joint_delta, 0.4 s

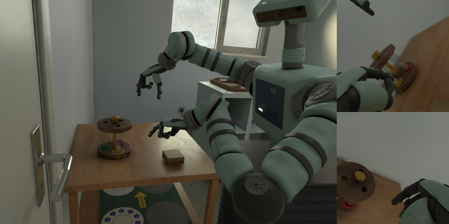R joints 108 46 -71 106 118 -131 151, 512 -67 205, 0 0 -100, 91 -42 0, 41, tips 13 2 105, 13 77 106, 6 36 62. L joints 57 41 -51 133 53 -107 96, 459 41 72, 28 -10 -96, -89 34 -30, 0, tips 27 -66 79, 24 -92 102, 4 -34 54. Torso joints 208. Base. Camera 526 727 384, -10 -95 -29, -99 9 8

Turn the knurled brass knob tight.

R502502499503503500502501t499500500i500500500m500500500 L501496499499500496502500t500501500i500500500m500500501 B500500500
